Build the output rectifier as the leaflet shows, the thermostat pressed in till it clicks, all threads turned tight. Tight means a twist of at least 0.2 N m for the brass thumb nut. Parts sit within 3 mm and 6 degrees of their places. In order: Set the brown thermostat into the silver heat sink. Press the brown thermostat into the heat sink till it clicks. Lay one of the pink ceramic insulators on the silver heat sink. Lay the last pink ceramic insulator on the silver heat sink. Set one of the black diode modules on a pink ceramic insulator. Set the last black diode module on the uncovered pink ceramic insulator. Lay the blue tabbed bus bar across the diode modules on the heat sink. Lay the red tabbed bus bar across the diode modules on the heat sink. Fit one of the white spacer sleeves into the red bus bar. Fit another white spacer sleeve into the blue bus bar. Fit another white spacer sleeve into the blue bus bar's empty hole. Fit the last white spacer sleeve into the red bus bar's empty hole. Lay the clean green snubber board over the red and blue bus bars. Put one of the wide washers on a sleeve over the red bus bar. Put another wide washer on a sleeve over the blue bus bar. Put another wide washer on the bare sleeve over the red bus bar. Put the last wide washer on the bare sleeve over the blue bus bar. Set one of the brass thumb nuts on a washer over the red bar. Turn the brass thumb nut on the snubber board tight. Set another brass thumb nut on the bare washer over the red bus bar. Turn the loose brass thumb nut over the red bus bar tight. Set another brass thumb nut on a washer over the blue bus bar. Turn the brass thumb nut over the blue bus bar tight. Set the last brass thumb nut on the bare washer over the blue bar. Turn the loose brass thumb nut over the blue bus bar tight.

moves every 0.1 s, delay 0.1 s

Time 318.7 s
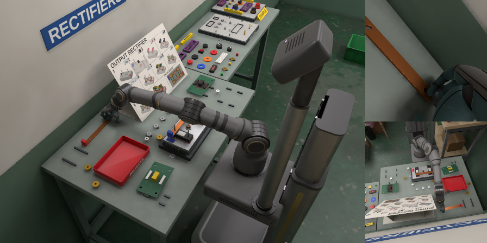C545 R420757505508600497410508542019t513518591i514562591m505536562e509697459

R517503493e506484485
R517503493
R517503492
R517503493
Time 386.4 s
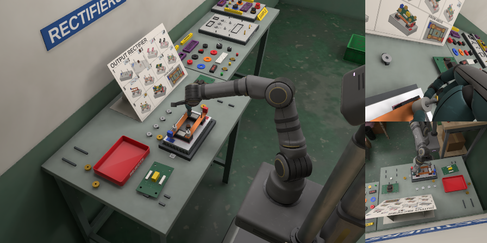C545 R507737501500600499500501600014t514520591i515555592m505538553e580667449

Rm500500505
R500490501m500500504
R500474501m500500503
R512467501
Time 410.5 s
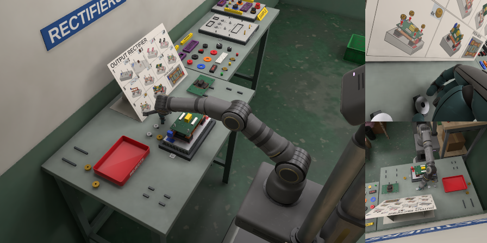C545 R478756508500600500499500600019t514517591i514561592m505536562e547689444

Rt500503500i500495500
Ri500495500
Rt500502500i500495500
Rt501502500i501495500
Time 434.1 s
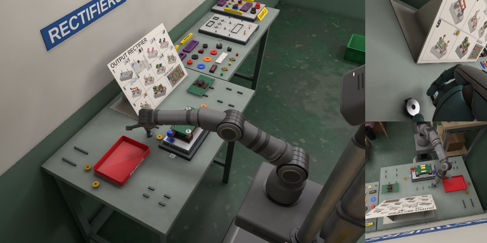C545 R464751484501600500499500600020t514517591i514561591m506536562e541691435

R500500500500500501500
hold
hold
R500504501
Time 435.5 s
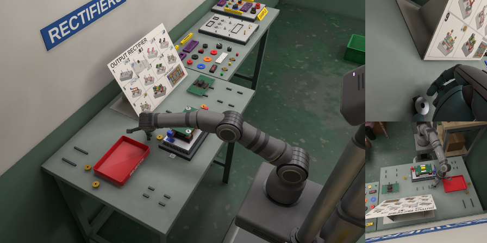C545 R464756484500600500499500600020t514517591i514561591m506536562e540693435

hold
Ri501495500
R500500500i501495500
Rt501501500
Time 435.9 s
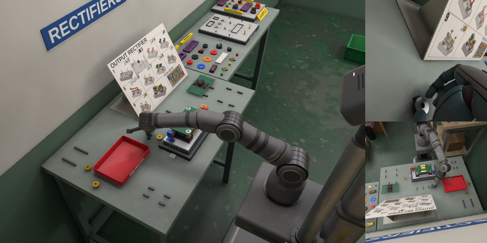C545 R464756484500600500499500600011t514523590i514556591m506536562e540693435

Rt501502500i501495500
Rt500503500i500496500
Rt499500500i500499500
Rt500503499i500498498m500500499
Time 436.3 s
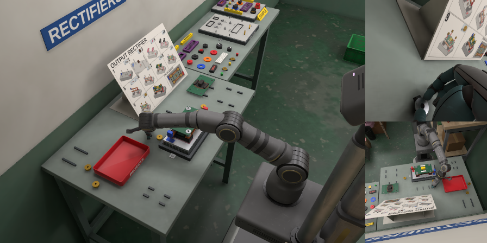C545 R464756484500600500499500600008t515523591i515552592m506536562e540693435

Rt501505498i501495497m500500497
Rt501506498
R501497501t501507497i501493497m500500497
R500494501m500500497
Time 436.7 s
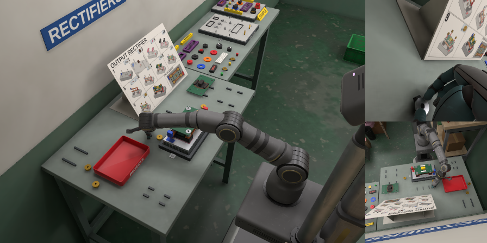C545 R464756484500600500499500600008t515524591i515552591m506536560e540693435

R502482500
R504466499m500500497
R514449496
R529438492500501500500
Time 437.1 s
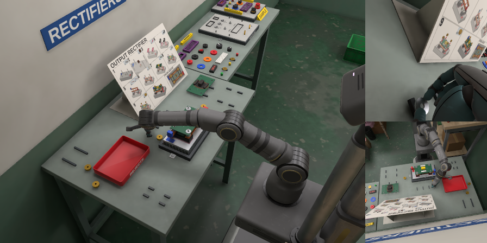C545 R464751484500600500499500600008t515524591i515552592m506536557e541691435

R546438486m500500498
R561447482
R567465480
R565484481t500506497m500501498
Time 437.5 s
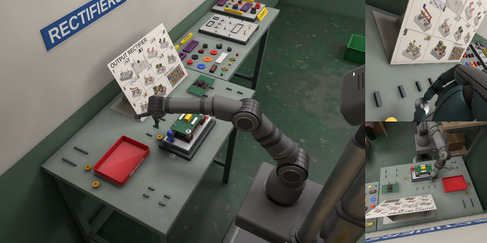C545 R477731480499600500500500600008t515524591i515552592m506536555e554673430

R550498485
R529503491
R512502497
hold
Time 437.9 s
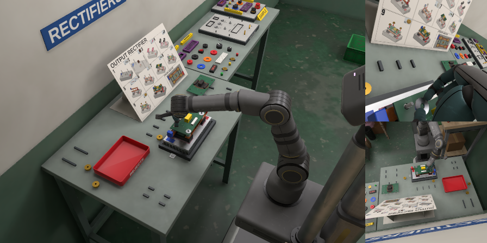C545 R494727474499600500500500600009t515524591i515552592m506537553e571662424

hold
hold
R493502503
R488504506
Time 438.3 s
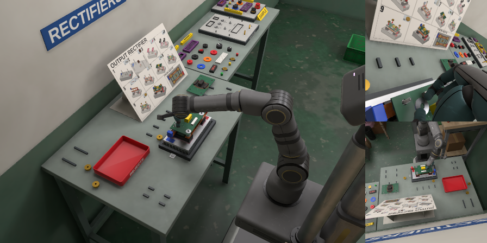C545 R496727474500600500500500600009t515524591i515552592m506537553e571662424

R488506506
R493507504
R498507501
R500507500
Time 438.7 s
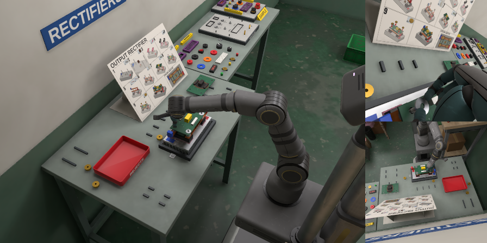C545 R492729476500600500500500600009t515524591i515552592m506537553e568663425

R501507500
R500507501
R500508501
R500508501
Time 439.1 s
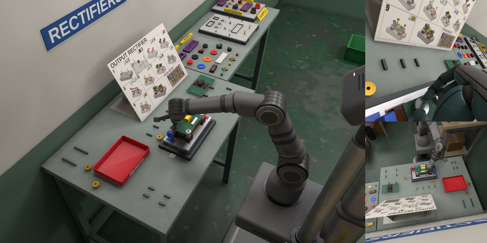C545 R492732475500600500500500600009t515524591i515552592m506537553e567664426

R500506500
hold
hold
hold
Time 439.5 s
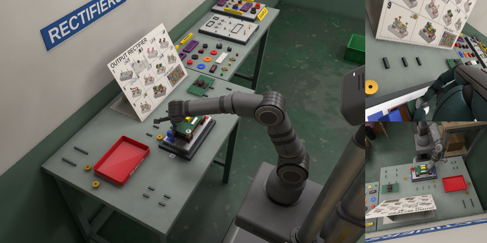C545 R492734475500600500500500600009t515524591i515552592m506537553e567664426

R501500501t499505498i501495498
Rt500502499i501498499
Rt500499500i500501500
R500499501t500498500
Rt500497500i499503500
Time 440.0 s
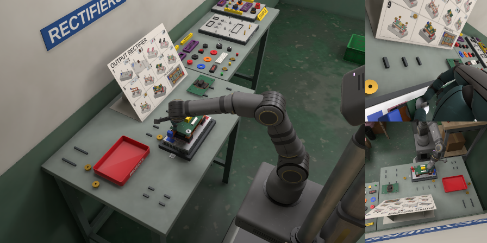C545 R492734475500600500500500600009t514524591i515552592m506537553e567664426

Rt500495500i499507500m500499503
Rt499492500i499510500m500500505
Rt499494500m500500505
Rm500500505
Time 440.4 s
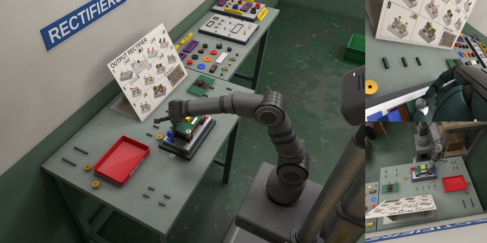C545 R492734475500600500500500600017t514519591i514559592m506537555e567664426

Rm499500505
R500497500
R498485501500502500500
R493476501500506500500m500500501e495503505
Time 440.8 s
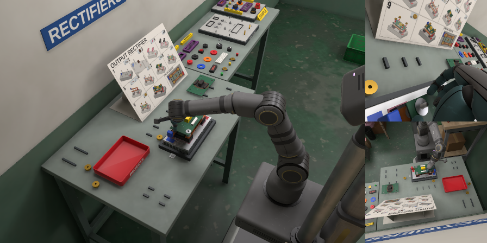C545 R492733475500600500500500600023t514515591i514563592m505537561e567664426

R477488504500518500500
R463512506500529500500
R458539506500533500500
R463554505500530500500
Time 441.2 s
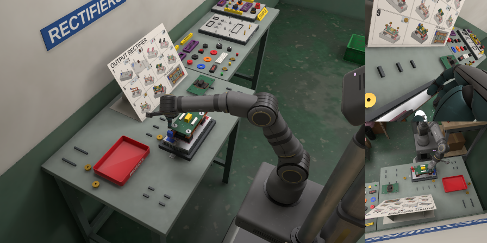C545 R486730476500600500517500599023t513515591i514563592m505537562e559669429

R476554503500523500500
R487547502500516501500
R495529501500509501500
R498514501
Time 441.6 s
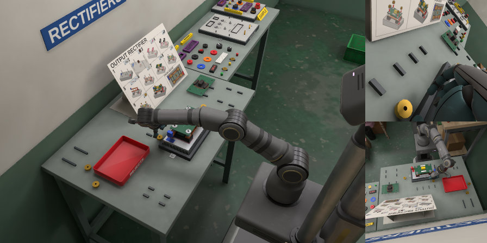C545 R476747478501600499546500589023t513515591i514563592m505537562e541689432

hold
hold
hold
R501505502
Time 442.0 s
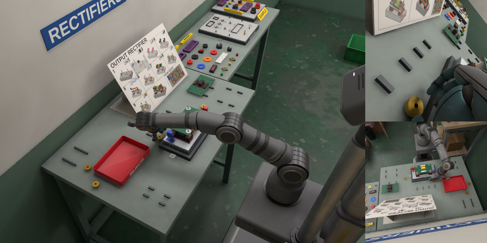C545 R475751478500600500549500587023t513515591i514563592m505537562e540692432

R501510503501500500500
R501515504
R501515502
R501511501
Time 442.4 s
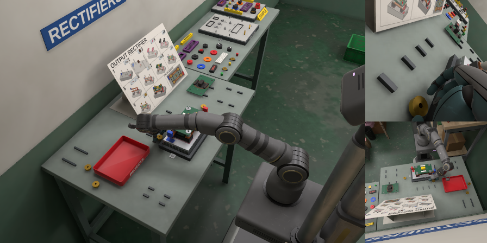C545 R476754478500600500549500587023t513515591i514563592m505537562e539693432

hold
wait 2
Rt500503500i500497500
Rt500505500i500495500
Ri500495500
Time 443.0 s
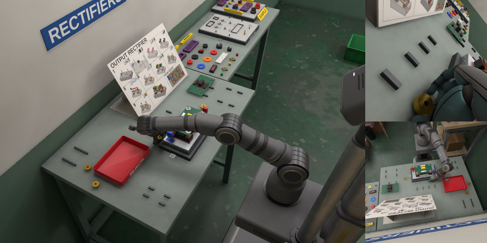C545 R476757479500600501549500587022t513515591i514563592m505537562e539693432

Rt501504500i501495500
Ri501495500
Ri501495500
Rt500499499i500498499
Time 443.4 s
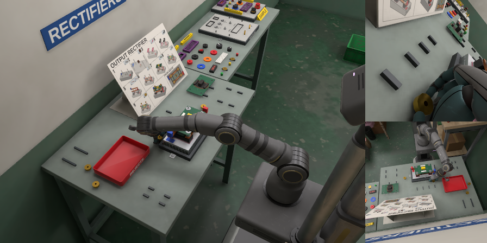C545 R476757479500600501549500587015t514520591i514557592m505537562e539693432

Rt499502499i500496498m500500499
Rt500506498i501494497m500500497
Rt500507498i501494497
R501496500500498500500t501508497i502492497m500500497
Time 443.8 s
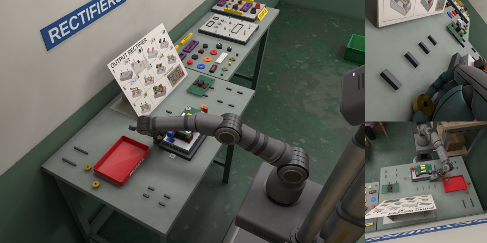C545 R476757479500600501549500587013t514520591i514555591m505537561e539693432

R504475499500485500500m500500497
R507451497500469500500
R512430495499453500500m500500497
R515422493499443500500i501491496
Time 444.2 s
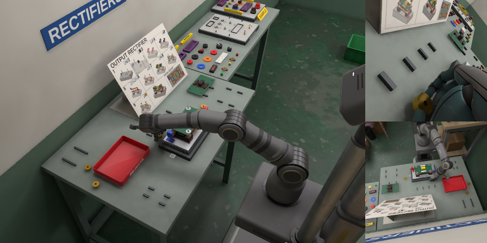C545 R476753478500600501541500591012t515521590i515556592m505537558e543685431

R518421492500437500500
R519422491500435500500m500500498
R521426491501436500500
R521430491501437500500
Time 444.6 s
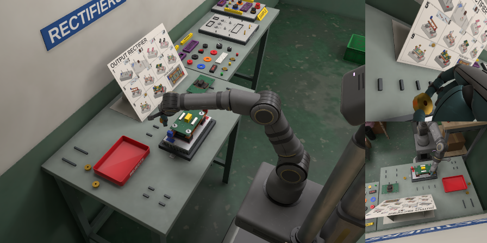C545 R482724475500600499466501594012t515522590i515556592m505537555e567664428

R522435491500437500500m500501498
R523439490500436500500
R524445490499435500500
R525451489499434501500
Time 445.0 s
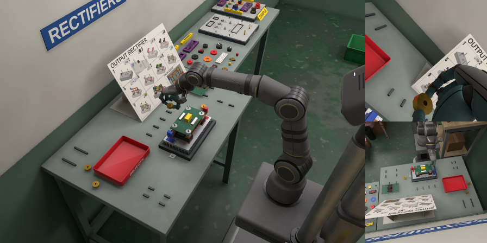C545 R489704472501600500416501555012t515522590i515556592m505537553e583658425

R527462488499433501500
R529474488499433501500
R530495488499433500500
R529516490499434499500
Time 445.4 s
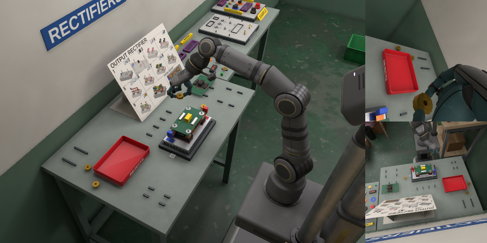C545 R499687468500600502404500472013t515522590i515556592m505538553e583659430

R522542493498436499500
R514562497498438499500e479521535
R503576502498438499500
R495578505499439499500
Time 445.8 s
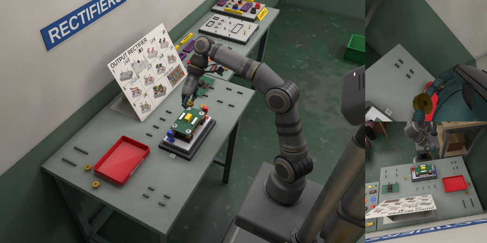C545 R507698465499600502450501413013t515522590i515556592m505538553e577664440

R489568507499445499500
R488553506500455500500
R492532505500471500500
R496515502
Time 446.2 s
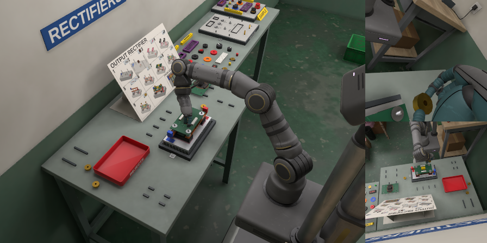C545 R504722467500600500514500401013t515522590i515556592m505538553e564677452

R499504501
R500500500500499500500
hold
hold
hold
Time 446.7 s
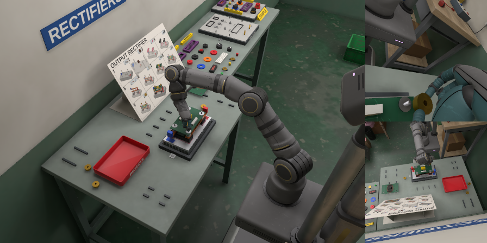C545 R503726467500600500527500404013t515522590i515556592m505538553e561681453

R502501500
R503502500
R504503500
R505503500
R505504500
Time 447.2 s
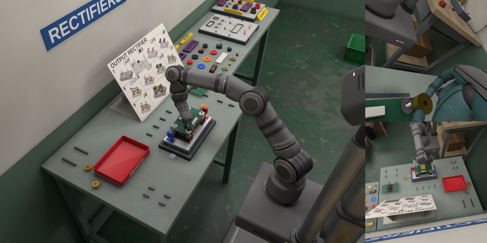C545 R504727467500600500527500404013t515522590i515556592m505538553e562680453

R504504500
R503505500
R502505500
R501505500
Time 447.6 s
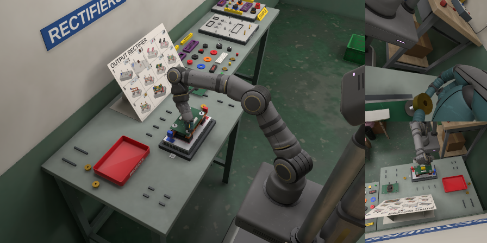C545 R505729467500600500527500404013t515522590i515556592m505538553e563679453

R500505500
R500506500t499506498
R500506500
hold
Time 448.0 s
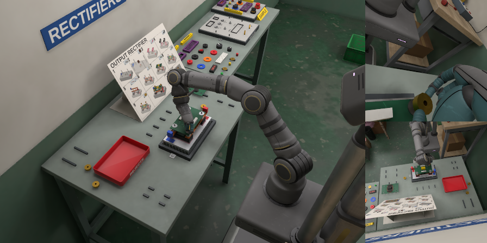C545 R505731467499600500527500404013t515522591i515556592m505538553e563679453

hold
hold
R500500501500514500500
R500500501499529499500t499508497i501489495
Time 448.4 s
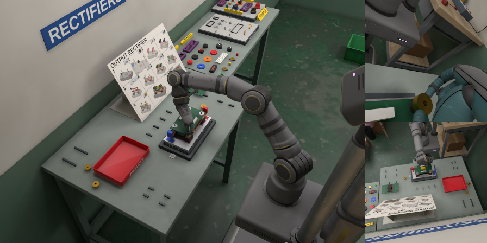C545 R505731467500600500526500404013t515522591i515556592m505538553e563679453

R500500501499548499500
R500500501499561499500t500508497
R500500501500570499500
R500500502500572500500
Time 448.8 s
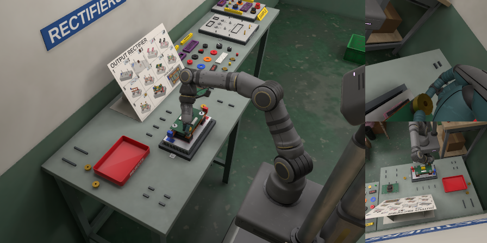C545 R505731467500600499470499405013t514521591i514555592m505538553e571672450

R500500501501573500500
R501500501501573500500
R501500501501573499500
R501500501500571500500
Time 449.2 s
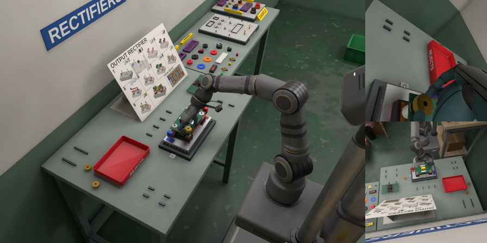C545 R505732467500600500413500451013t514521591i514555592m505538553e583660435

R501500501500563500500
R501500501501553501500
R501500500501546500500
R501500500500544500500
